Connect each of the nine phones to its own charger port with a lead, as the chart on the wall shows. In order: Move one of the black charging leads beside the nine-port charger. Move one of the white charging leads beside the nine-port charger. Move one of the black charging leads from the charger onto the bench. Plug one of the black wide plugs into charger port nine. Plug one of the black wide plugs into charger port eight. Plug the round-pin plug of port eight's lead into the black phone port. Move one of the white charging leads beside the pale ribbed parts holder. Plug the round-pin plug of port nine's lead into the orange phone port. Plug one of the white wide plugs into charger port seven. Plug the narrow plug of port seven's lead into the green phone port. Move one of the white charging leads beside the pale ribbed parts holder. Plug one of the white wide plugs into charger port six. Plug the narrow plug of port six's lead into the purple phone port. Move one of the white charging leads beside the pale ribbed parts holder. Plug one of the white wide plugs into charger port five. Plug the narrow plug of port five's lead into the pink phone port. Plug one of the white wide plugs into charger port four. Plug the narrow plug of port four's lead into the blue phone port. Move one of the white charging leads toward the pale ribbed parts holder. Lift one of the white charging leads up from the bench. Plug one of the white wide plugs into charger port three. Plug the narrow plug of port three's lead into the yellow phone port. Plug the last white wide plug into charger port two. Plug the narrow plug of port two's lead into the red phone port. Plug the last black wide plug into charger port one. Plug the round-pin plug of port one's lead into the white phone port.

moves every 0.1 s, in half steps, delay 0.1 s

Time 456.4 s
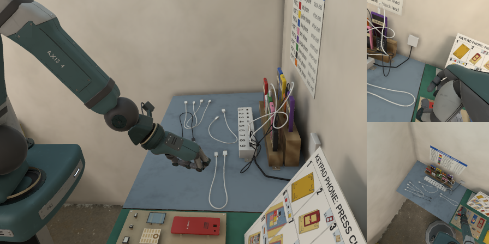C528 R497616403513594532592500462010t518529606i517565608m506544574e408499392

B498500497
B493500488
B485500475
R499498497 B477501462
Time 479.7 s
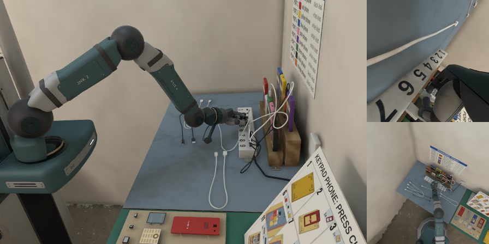C528 R555640501595522479519514597003t517534606i518559609m506545563e459545464

R499508497t501509496i502489494
R500506500t500501500i500499500
R500504500t500498500i500502500
Rt500496501i499504500
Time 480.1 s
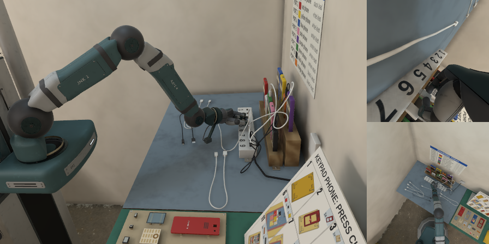C528 R555640501595523479519514597003t517533606i518559609m506545563e459545464

hold
Rt501497501
Rt500497500i500501500
hold
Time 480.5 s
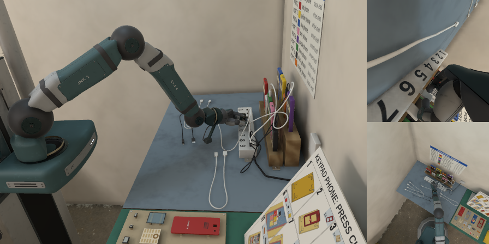C528 R555640501595523479518514597008t517531607i518563609m506545563e459545464

R500494500
R502486501t500498500
R502480501
R502482501
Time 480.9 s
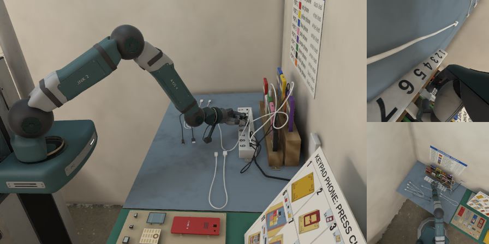C528 R555639501595523479519514597010t517529606i518563609m506545563e459544464

R500488500t501502500i500501499m500499504
Rm500498507
Rm500499509
hold
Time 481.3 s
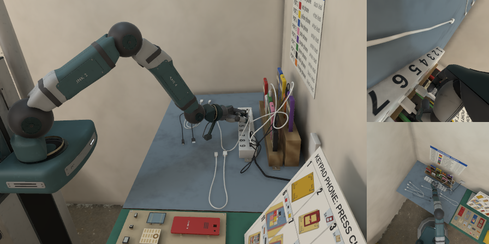C528 R556636501595523479519514597009t517529606i518564608m506543566e458543463

Rm500501504
R501496503i500499500m500500502
R503492503m500500502
R503494503
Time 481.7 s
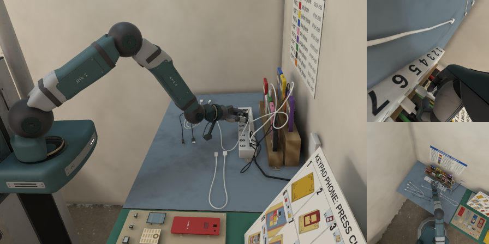C528 R556636501595523479518514597008t518530606i518564608m506543573e458543464

hold
hold
hold
Rt500505501i501495500
hold
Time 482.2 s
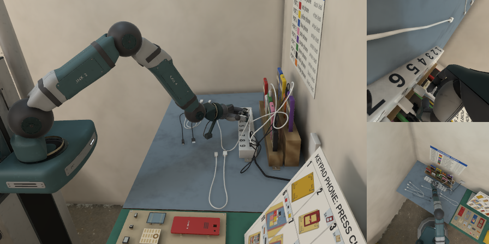C528 R556635501595523479518514597008t518530606i518563608m506543574e458542464

Rt500504500i501495500
Rt500502500i500495500
Ri500495500
Rt500497500i501495500
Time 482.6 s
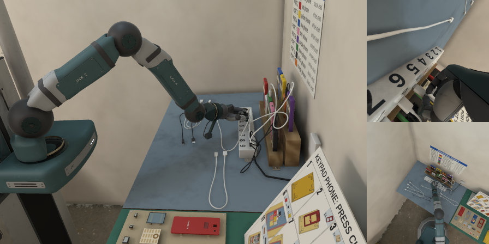C528 R556635501595523479518514597000t518535607i519557608m506543574e458542464

Rt500498499i500499499
Rt500505497i501494496m500500499
Rt501510496i502492495m500500497
Rt501509496
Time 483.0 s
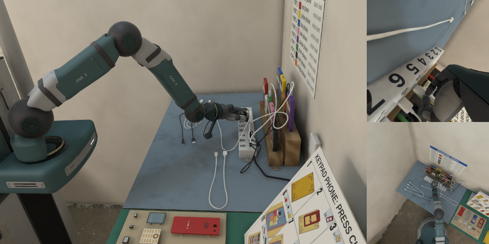C528 R556635501595523479518514597000t518536605i519553607m506543573e458542464

Rm500500497
Rt500508496i499491495m500500497
Rt500510495i499489494m500500497
Rt501512493i500488492m500500497
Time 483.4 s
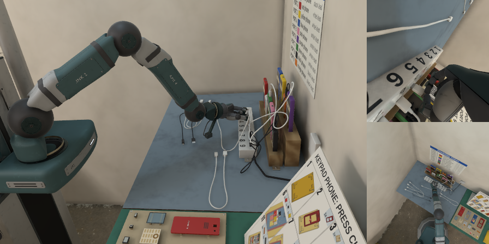C528 R556635502595522479518514597000t518538605i522552607m506543569e458542464

Rt501514492i500486490m500500497
R499504497t503516491i503484489m500500497
R500506496t503517490m500500497
Ri503483488m500500497
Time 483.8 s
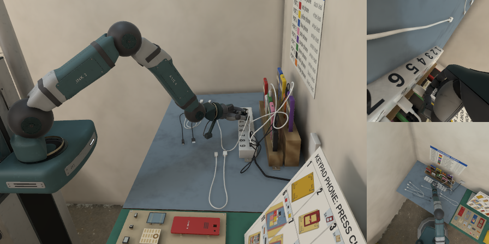C528 R556635501595523479518514597000t517539605i519551607m506543566e458542464

R500510496i504484488m500501498
R500514496t503514492i503486490
R500520496t502512494i502488492m500501500
R500524496t502509495i502490494m500500501
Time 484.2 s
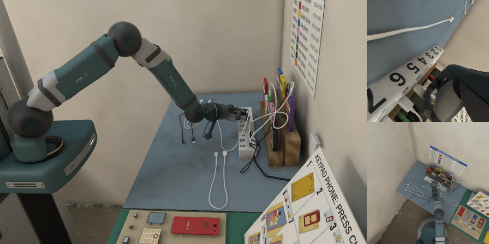C528 R556635501595522479519514597000t517539605i519551608m506544563e458542463

R500528496499500502500t502506497i501493496m500500503
R500526496t501504499i500495498m500500503
R500526494t502503499i501496498m500500504
R500526494m500500504
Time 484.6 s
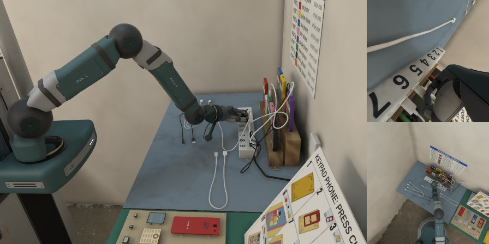C528 R556637501595522479519513597000t516538606i519552608m506544566e459544464

hold
hold
R500526496t501503499m500500501
R499518497t501502499i501496498m500500501
R499502502t501499500i500501499m500500502
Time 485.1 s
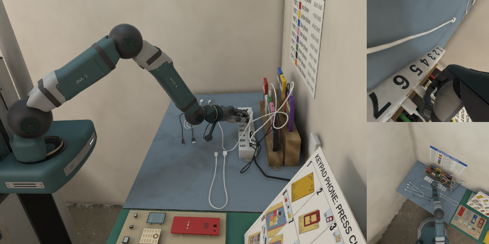C528 R556637501595522478519513597000t517538606i519552608m507544570e459544464

R499494502t501496501i499506500m500499503
Rt500495501i499508500m500499504
R490494503t500495501i499508500m500500502
R476490505500498500500t500498500m500501502
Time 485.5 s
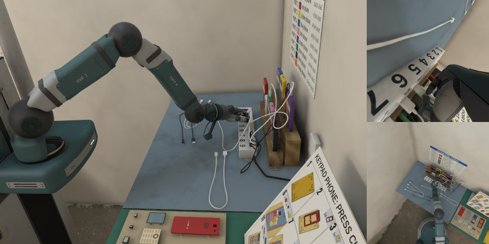C528 R556636501595523479519514597001t518534606i518558608m507543573e458543463

R459484509500496500500i500501500
R445480512500494500500
R442482515507496505500
R448488522517500518500
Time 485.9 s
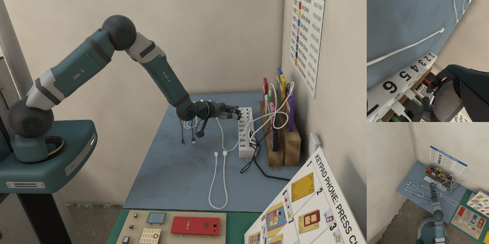C528 R547633503595523482515514598004t518533606i518561608m507544574e454538464

R459498526526506530500
R473506530535512540500
R483510532539518546500
R486512533540520549500
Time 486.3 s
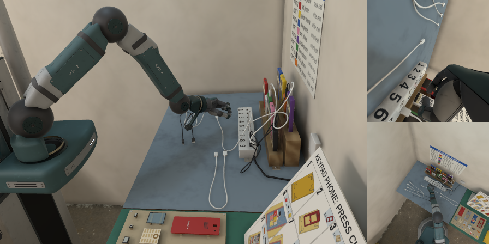C528 R539634509586548484520497598004t518533606i518561608m507544574e449532465

R484512533539524548500
R484512534539526548500
R484512534537528548500
R484514534536530549500
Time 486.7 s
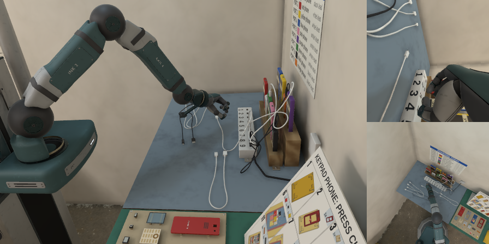C528 R535637516562578489540481590004t518533606i518561608m507544574e448530466

R482514534534534549500
R482512534533536546500
R482512534531536545500
R482514534529538544500
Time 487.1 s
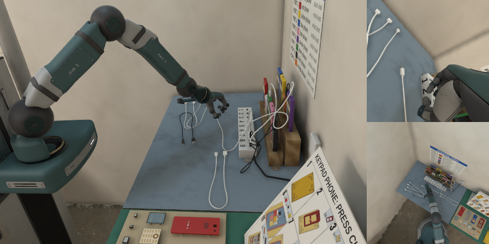C528 R530641523531595498567479571004t518533606i518561608m507544574e447531468

R484514534527540544500
R484514533524540540500
R487510527520536534500
R487508521515530528500
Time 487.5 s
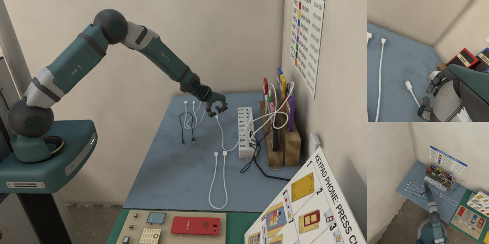C528 R526644530503599512588492547004t518533606i518561608m507544574e448534470

R490506513509520519500
R495502507
hold
R500498500500500500500
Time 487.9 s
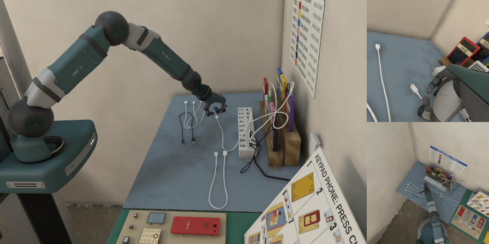C528 R524645532493598518594500535004t518533606i518561608m507544574e448535472

R500500500
R503508508t500493502i499507500
R508520518500498500500
R510528523
R509528519500498500500t500498499
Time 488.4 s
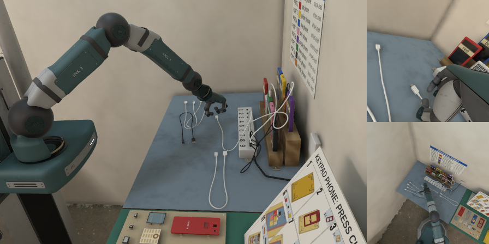C528 R525647534493598518593500536011t518529608i518566608m507544574e449537473

R506524511
R502520505
R501520503
R500520500
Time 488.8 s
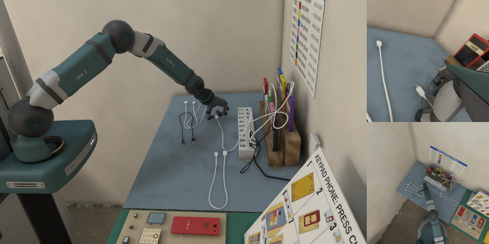C528 R526652537493598518593500537014t518527607i517568608m507544574e451543475

R498516499
hold
R500504500
Rt499500500
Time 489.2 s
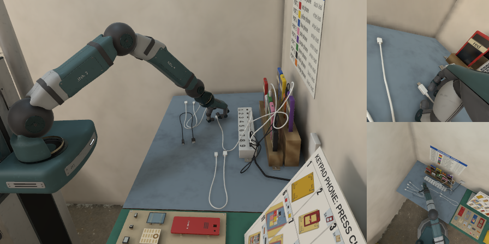C528 R526654537493598518593500537014t518527606i517567608m507544574e452544476

hold
Rt500505500i501495500
hold
Ri500495500
Ri500495500
Ri500495500
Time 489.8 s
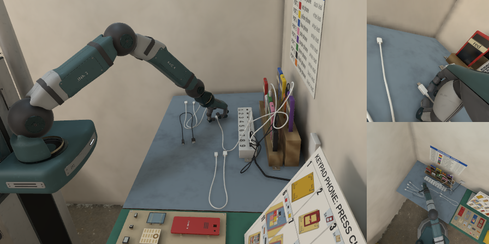C528 R526655537493598518593500537008t518531606i518563608m507544574e452544476

Rt500498500i501495500
Rt500496500i501495500
Ri501495500
Ri500496501
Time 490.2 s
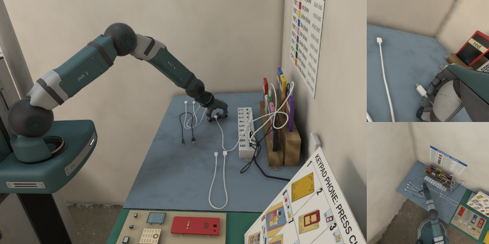C528 R526655537493598518593500537005t518530606i519557607m507544574e452545476

Ri500496500
Rt500501501i500499500
Rt500504499i500498498m500500498
Rt500507499i501496498m500500497
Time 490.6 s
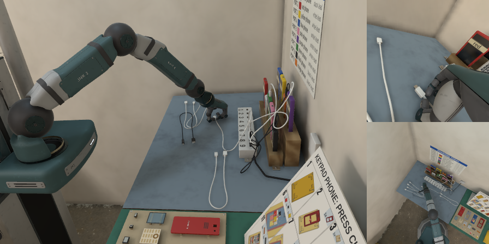C528 R526655537493598518593500537005t518528606i519553608m507544574e452545476

Ri501496498m500500497
Rt500505499i501496499m500500497
Rm500500497
Rt500503499i500496499m500500497
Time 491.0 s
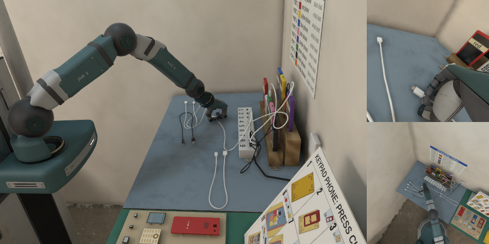C528 R526655537493598518593500537000t518535605i520550606m507544571e452545476

Rt500504499i500495498m500500497
R500498500t500504498i501494497m500500497
R500490500t500505498m500500497
R500482500i501495497m500500497
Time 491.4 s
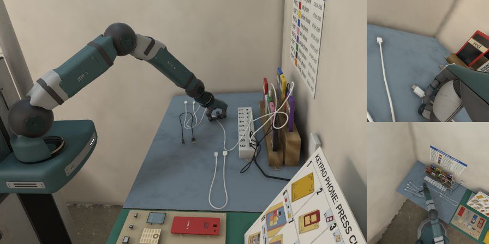C528 R526655537493598518593500537000t518535606i519550607m507544567e452544476

R501474498t500503499i500496498m500500497
R499468497t500502499m500500499
R500458500m500500501
R500462500t500503499m500500502
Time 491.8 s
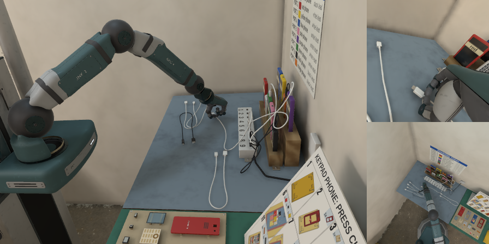C528 R526650537493598518593500537000t518535606i520550608m507544564e450541475

R500478500
hold
hold
hold
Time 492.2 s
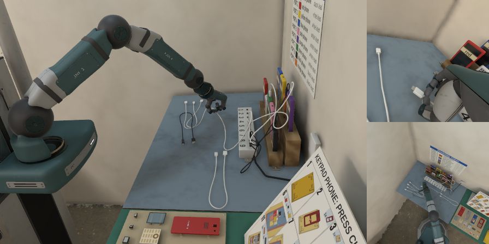C528 R526645537493598518593500537000t518535606i520549608m507544566e449538474

R506482492498494495500t500505498i500495497m500500501
R513466484494490489500t501508496i501492495
R522458472491484481500t501510496i502491494m500500499
R528464464488480476500m500501497
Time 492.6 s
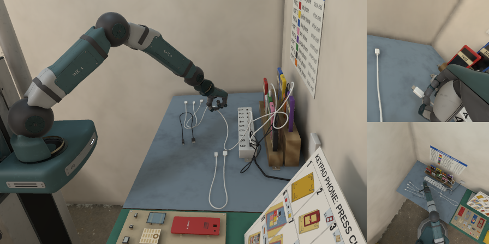C528 R528640535497599515591496541000t518535606i519549608m507544566e448536472

R531466461485478474500t501510495
R532466459483478473500
R531464461483478473500m500500499
R528468459483478473500
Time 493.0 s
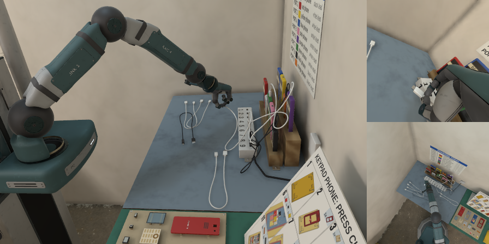C528 R535633527514599505582485556000t518536607i519550608m507545564e448532468

R528466459481480473500
R527468461481480473500
R526466463481480473500
R526468463479482472500
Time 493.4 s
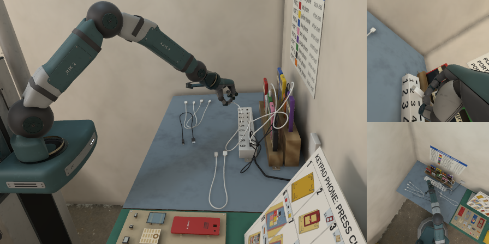C528 R541626519533594496569479570000t518536607i519550608m507545563e447528464

R524468462478482474500
R523468464478484474500
R522470463478484474500
R522470463476484473500
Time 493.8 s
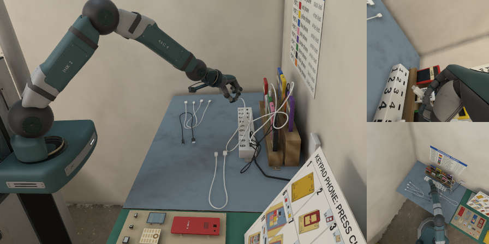C528 R547619511551585488555479581000t518536607i519550608m507545563e445525460

R522470463476486473500
R521472465476486473500
R519472465474488474500
R517472464474488474500
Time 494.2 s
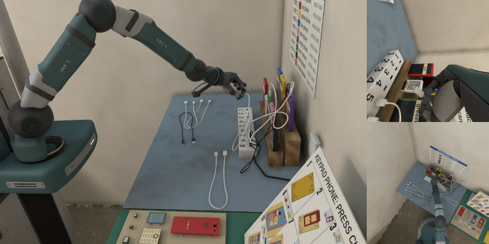C528 R552613504568571481542484589000t518536607i519550608m507545563e444522457

R519472465474488474500
R518474466474490474500
R518476466474490474500
R516476466472492473500
